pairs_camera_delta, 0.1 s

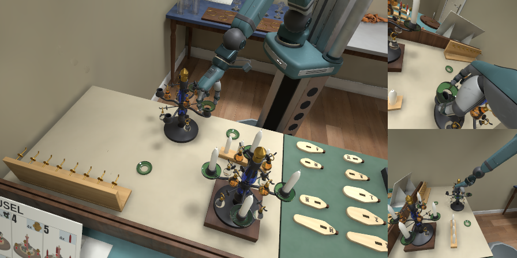R 50 -88 886, 1 77 63, -84 35 -41, 34, tips 15 13 124, 15 79 126, 6 45 63. Base. Camera 785, 8 -67 -73

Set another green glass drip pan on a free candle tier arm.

position x=+0 y=+1 z=+2 rotation rx=+1.0 ry=-1.0 rz=-0.3 grip=-15 thumb thumb_x=+1 thumb_y=+15 thumb_z=-2 index index_x=+1 index_y=-15 index_z=-2 middle middle_x=+0 middle_y=+0 middle_z=+0 | base forward=+0 left=+0 turn_left=+0.0
